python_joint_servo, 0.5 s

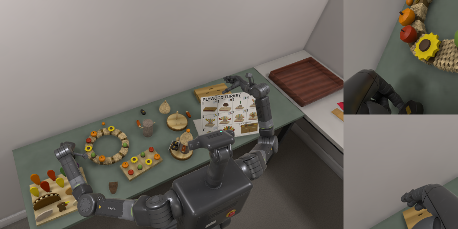R joints 37 55 17 106 64 -83 67, 509 -429 334, 52 63 -57, 77 -64 0, 96, tips 15 -12 123, 21 106 124, 4 106 125, -13 107 122, -28 104 102. L joints 55 44 -31 55 62 -58 -40, 638 469 17, 12 23 -97, -89 46 0, 6, tips 15 -30 124, 16 -59 125, 6 -44 69, -10 -40 61, -21 -39 55. Torso joints 270. Base. Camera -326 443 1374, 55 -36 -75, -47 -88 7
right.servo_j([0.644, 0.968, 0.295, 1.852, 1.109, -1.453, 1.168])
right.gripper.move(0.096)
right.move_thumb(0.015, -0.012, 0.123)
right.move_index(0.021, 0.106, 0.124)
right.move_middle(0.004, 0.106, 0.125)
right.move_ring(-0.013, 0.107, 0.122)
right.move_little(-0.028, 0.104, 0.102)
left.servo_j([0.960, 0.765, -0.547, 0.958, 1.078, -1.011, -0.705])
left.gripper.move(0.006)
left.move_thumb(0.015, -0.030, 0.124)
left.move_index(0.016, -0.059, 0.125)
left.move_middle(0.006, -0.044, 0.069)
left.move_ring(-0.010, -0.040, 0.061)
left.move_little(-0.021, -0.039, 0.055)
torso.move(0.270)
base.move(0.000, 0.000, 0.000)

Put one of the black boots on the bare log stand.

right.servo_j([0.643, 0.969, 0.296, 1.853, 1.109, -1.454, 1.168])
left.servo_j([0.982, 0.781, -0.545, 0.990, 1.074, -1.051, -0.681])
left.gripper.move(0.000)
left.move_thumb(0.017, -0.049, 0.118)
left.move_index(0.019, -0.039, 0.118)
left.move_middle(0.006, -0.044, 0.064)
left.move_ring(-0.010, -0.041, 0.057)
left.move_little(-0.021, -0.041, 0.052)
